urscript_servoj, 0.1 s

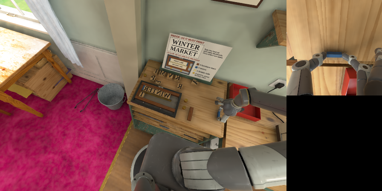R joints 67 58 47 113 -81 47 13, 500 -227 39, 3 0 -100, 100 -2 3, 47, tips 0 -36 176, 30 121 160, 0 34 178, -30 118 162. Torso joints 886. Base. Camera 2 180 878, 46 17 -87, 35 -94 0
servoj([1.1650, 1.0097, 0.8251, 1.9739, -1.4071, 0.8274, 0.2263])
rq_move(176)
set_thumb([0.000, -0.036, 0.176])
set_index([0.030, 0.121, 0.160])
set_middle([0.000, 0.034, 0.178])
set_ring([-0.030, 0.118, 0.162])
set_torso([0.886])
set_base([0.000, 0.000, 0.0000])

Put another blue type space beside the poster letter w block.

rq_move(183)
set_thumb([0.000, -0.035, 0.176])
set_index([0.030, 0.117, 0.163])
set_middle([0.000, 0.031, 0.178])
set_ring([-0.030, 0.121, 0.160])
